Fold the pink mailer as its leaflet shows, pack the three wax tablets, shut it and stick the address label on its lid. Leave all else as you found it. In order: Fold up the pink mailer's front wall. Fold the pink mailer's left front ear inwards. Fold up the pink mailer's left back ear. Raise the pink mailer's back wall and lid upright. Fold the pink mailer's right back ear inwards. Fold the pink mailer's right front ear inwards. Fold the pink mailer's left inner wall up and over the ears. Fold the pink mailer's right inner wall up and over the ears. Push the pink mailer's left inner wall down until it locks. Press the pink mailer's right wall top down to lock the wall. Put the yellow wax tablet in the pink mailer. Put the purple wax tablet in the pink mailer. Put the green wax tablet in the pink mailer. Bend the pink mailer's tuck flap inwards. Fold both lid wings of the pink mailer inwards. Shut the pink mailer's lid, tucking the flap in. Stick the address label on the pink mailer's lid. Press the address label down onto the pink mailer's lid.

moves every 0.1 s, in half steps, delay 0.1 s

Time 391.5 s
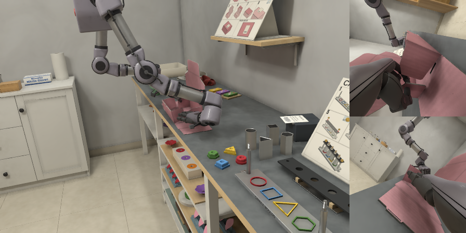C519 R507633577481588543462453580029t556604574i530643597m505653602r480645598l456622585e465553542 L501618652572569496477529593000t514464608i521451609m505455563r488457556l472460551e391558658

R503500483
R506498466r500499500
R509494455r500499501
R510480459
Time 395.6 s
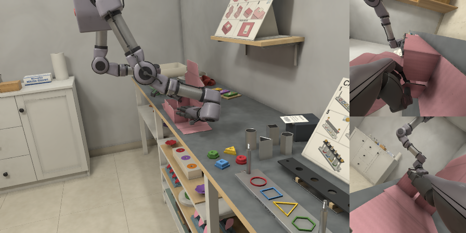C519 R506629585479586547461449577030t556604574i531645595m505653602r480645598l455624584e464554546 L500618652572570496477529593000t514463608i521451610m505455563r488457556l472460551e391558658

Ri499495506 Li500499500
Lt500501500
Ri499495506 Lt500501500i500499500
L499498501t500503500i500497500
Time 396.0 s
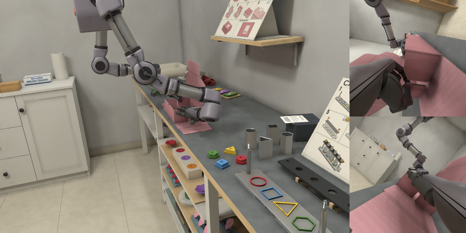C519 R506629585479586547461449577030t556604574i530644596m505653602r480645598l456622585e464554546 L500618651572570496477529593000t514465609i521450610m505455563r488457556l472460551e391558658

Rl501498502 L487488501t500508501i501491500m500501503r500501503l500501502
L473476504499500501500t501509500i501487499m500501506r500501505l500501504
Ri499494506l501498503 L459464518497500508500t501510501i501486500r500501505l500501504
Rl500499502 L455456540494500520500t501510500i501488500m500500506r500501505l500501505
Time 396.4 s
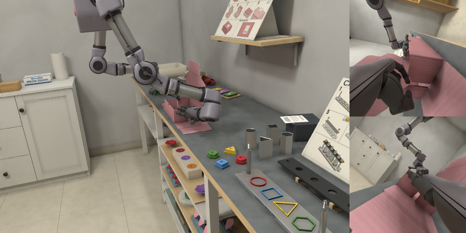C519 R506629585479586547461449577030t556604574i530644596m505653602r480645598l456621586e464554546 L497614652571570495477530593010t514473609i522440609m505456567r488458559l472461554e388557658

R497508500i499494506 L460460568490500535500t501510500i501489500m500500506r500501505l500501504
Ri499495506 L472472590487502549500t501509501i501491500r500501504l500501504
Ri499494506 L484492600487500558500t500505500r500501503l500501502
Ri499495506 L490514598490496561500t500501499m500500501
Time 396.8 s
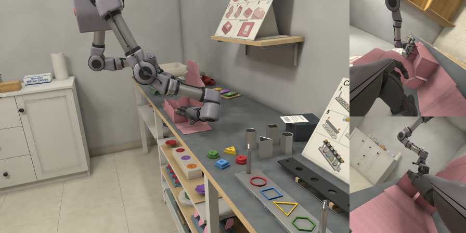C519 R506629585479586547461449577029t556604574i530643597m505653602r480645598l456622585e464554546 L488608667549587489469529591028t516484610i523426610m505456573r489459565l473462559e383555673

L497546576496490555500t500498499
L504570552503488548500
Ri499495505 L507570530506490537500
L506554517506492525500
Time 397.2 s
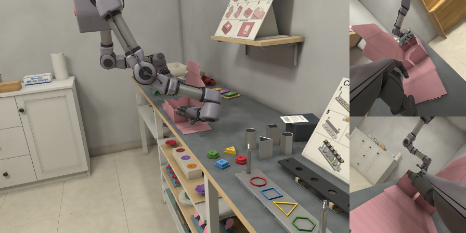C519 R506629585479586547461449576029t556604574i530643597m505653602r480645598l456622585e464554546 L487619682514598489454516587028t516483609i523425610m505456574r489460566l473462559e396555687

L501540510501496513500
L500532503
Ri499495506 L499524499
L499516499
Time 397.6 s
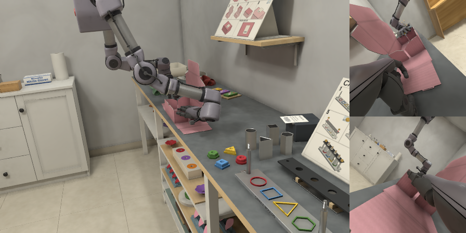C519 R506629585479586547461449577029t556604574i530642598m505653602r480645598l456622585e464554546 L487627684506599489451512586028t516483609i523425610m505456574r489460566l473462559e404557685

Ri499496505 L499510499
L500506500
Rl501497502
L500504497
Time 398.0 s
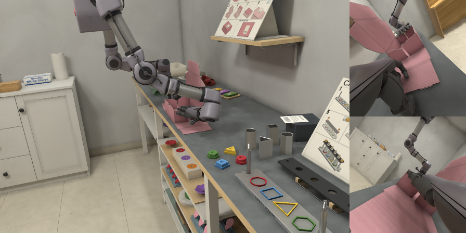C519 R506629585479586547461449576029t556604574i530643597m505653602r480645598l456622585e464554546 L487629684506599490451512586027t516483608i523425610m505456574r489460566l473462559e404557684

L499504499499500499500
Rl501498503 Lt499499500
Rl500499502 L499504499
L500504497
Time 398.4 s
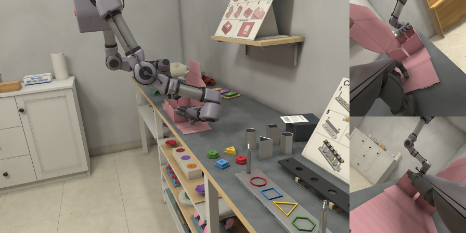C519 R506629585479586547461449577029t556604574i530644597m505653602r480645598l456621586e465554546 L487629684506599490451512586027t516483608i523425610m505456574r489460566l473462559e404557684

L503504492
L504502487t499500501
L503502486
L501502487
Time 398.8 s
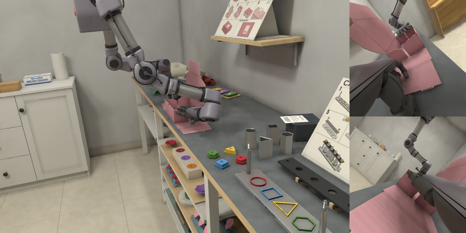C519 R506629585479586547461449577029t556604574i530643597m505653602r480645598l456621586e465554546 L488629682506599490451512586027t515483608i523425610m505456574r489460566l473462559e405557683

L500502492t500499501
L500504492
Lt500499501
Rl500499502
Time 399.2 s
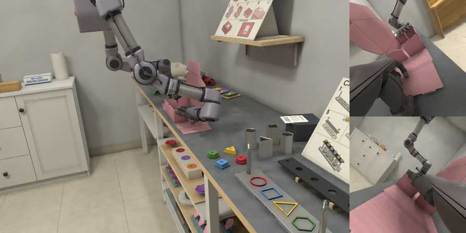C519 R506629585479586547461449576029t556604574i530643597m505653602r480645598l456621586e465554546 L488629681506599490451512586028t515483608i523425610m505456574r489460566l473462559e405558682

hold
Rl500499501
Rl500499501 Lt501498501
Rl501498502
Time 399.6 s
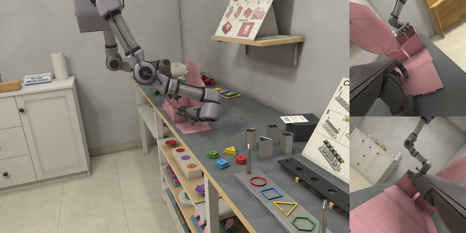C519 R506629585479586547461449576029t556604574i530643597m505653602r480645598l456622585e464554546 L488629681506599490451512586028t515483608i523425610m505456574r489460566l473462559e405558682

Ri499494506 L497502494
L497500494
L497496494496500499500
L497492494494500497500
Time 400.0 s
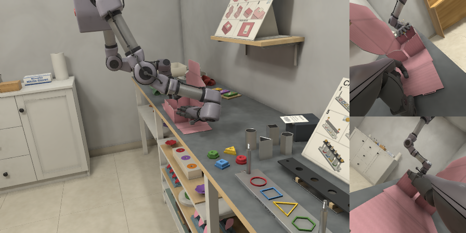C519 R506629585479586547461449577029t556604574i530642598m505653602r480645598l456622585e465554546 L488628681506599490451512586028t515484609i523425610m505456574r489460566l473462559e405558682

L497484497489502494500t502497500
L499476499482504490500
L497468500473504487500t502495499
L496462499467506484500
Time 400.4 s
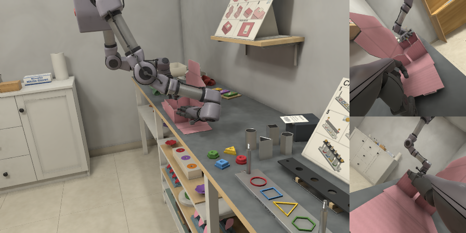C519 R506629585479586547461449577029t556604574i530642598m505653602r480645598l456622585e464554546 L488624680511597480454523586029t515485610i523425610m505456574r489460566l473462559e403557686

L496460496467506484500t501494498
L497464494473504487500
L499480493483502492500
hold
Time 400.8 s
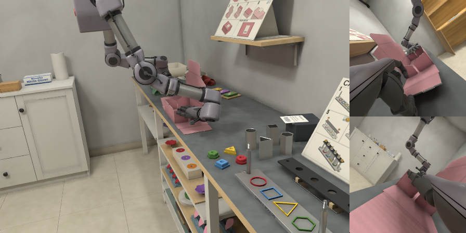C519 R506629585479586547461449577028t556604574i530642598m505653602r480645598l456622585e465554546 L488616679520589460461545580026t516482608i523425610m505456574r489460566l473462559e401553696

L500500497
Ri500496505
L500498497
Ri500497504 L499484493492500497500
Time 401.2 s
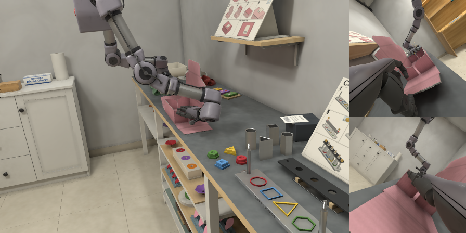C519 R506629585479586547461449577029t556604574i530643597m505653602r480645598l456622585e465554546 L488616679521589459461546580026t516482608i523425610m505456574r489460566l473462559e401553696

L496468487482502493500
L496456482475504489500
Ri499496505 L500450477473504487500
L504444467475504489500
